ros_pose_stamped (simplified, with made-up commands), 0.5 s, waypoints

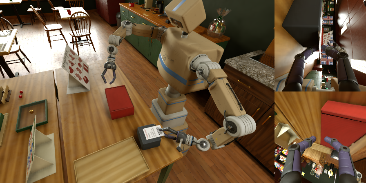R 521 -101 168, 31 49 -81, -94 2 -34, 21, tips 0 -19 146, 0 19 147. L 282 349 76, 74 -67 -6, 8 0 100, 4, tips 0 11 146, 0 -9 147. Base. Camera 589 769 825, -25 -71 -66, -95 31 2
right_pose: {position: {x: 0.5209, y: -0.1014, z: 0.1684}, orientation: {x: -0.698, y: 0.647, z: 0.058, w: 0.300}}
right_gripper: {position: 0.0215}
right_thumb: {thumb_x: 0.0000, thumb_y: -0.0194, thumb_z: 0.1459}
right_index: {index_x: 0.0000, index_y: 0.0187, index_z: 0.1467}
left_pose: {position: {x: 0.2821, y: 0.3492, z: 0.0758}, orientation: {x: 0.659, y: 0.312, z: 0.259, w: 0.634}}
left_gripper: {position: 0.0035}
left_thumb: {thumb_x: 0.0000, thumb_y: 0.0107, thumb_z: 0.1458}
left_index: {index_x: 0.0000, index_y: -0.0094, index_z: 0.1469}
base: {forward: 0.0000, left: 0.0000, turn_left: 0.000}

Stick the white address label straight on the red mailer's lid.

right_gripper: {position: 0.0216}
right_thumb: {thumb_x: 0.0000, thumb_y: -0.0196, thumb_z: 0.1460}
right_index: {index_x: 0.0000, index_y: 0.0187, index_z: 0.1468}
left_pose: {position: {x: 0.2816, y: 0.3490, z: 0.0924}, orientation: {x: 0.659, y: 0.313, z: 0.259, w: 0.634}}
left_gripper: {position: 0.0000}
left_thumb: {thumb_x: 0.0000, thumb_y: -0.0080, thumb_z: 0.1372}
left_index: {index_x: 0.0000, index_y: 0.0183, index_z: 0.1319}
base: {forward: -0.0001, left: -0.0001, turn_left: -0.001}
